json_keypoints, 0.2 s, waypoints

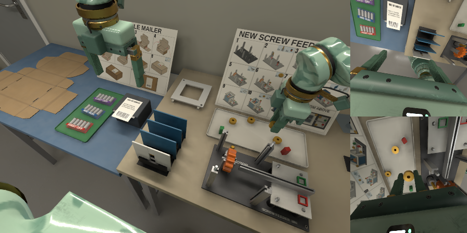R 533 -120 984, 1 0 -100, -99 -11 -1, 27. L 394 293 1134, 0 0 -100, 0 -100 0, 110. Base. Camera 133 31 1383, 59 26 -76, 39 -92 0
{"right": {"points": [531.5, -119.9, 1104.0, 556.2, -117.9, 984.3, 509.8, -122.9, 983.8]}, "left": {"points": [394.1, 293.6, 1253.8, 394.0, 228.4, 1133.9, 393.8, 358.4, 1133.7]}, "base": [0.0, 0.0, 0.000]}

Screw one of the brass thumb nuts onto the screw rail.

{"right": {"points": [486.7, -145.9, 1119.6, 497.0, -144.6, 999.6, 477.4, -148.7, 999.5]}, "left": {"points": [393.7, 293.0, 1254.0, 393.8, 228.0, 1133.9, 393.7, 358.0, 1134.0]}}
